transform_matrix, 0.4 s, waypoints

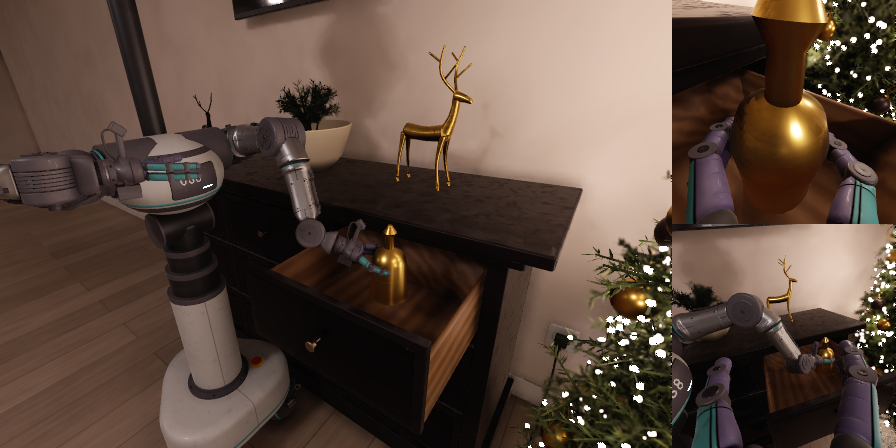R 294 -102 1003, 23 97 -7, 97 -23 -5, 83, tips 0 -50 96, 8 49 97, -8 49 97. L 508 174 755, 82 44 -37, 47 -88 0, 66, tips 0 36 97, 8 -42 98, -8 -42 98. Camera 819 -362 1120, -58 71 -40, 78 62 -4
right matrix: 0.061 0.971 0.231 0.294 0.057 -0.234 0.970 -0.102 0.996 -0.046 -0.070 1.003; gripper: 0.083; thumb: 0.000 -0.050 0.096; index: 0.008 0.049 0.097; middle: -0.008 0.049 0.097
left matrix: 0.330 0.468 0.820 0.508 0.170 -0.884 0.436 0.174 0.929 -0.005 -0.371 0.755; gripper: 0.066; thumb: 0.000 0.036 0.097; index: 0.008 -0.042 0.098; middle: -0.008 -0.042 0.098

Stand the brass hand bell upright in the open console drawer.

right matrix: 0.060 0.971 0.231 0.294 0.057 -0.234 0.971 -0.102 0.997 -0.045 -0.070 1.003
left matrix: 0.340 0.413 0.845 0.506 0.150 -0.911 0.385 0.181 0.928 -0.005 -0.372 0.678; gripper: 0.051; thumb: 0.000 0.002 0.089; index: 0.008 -0.012 0.097; middle: -0.008 -0.013 0.097
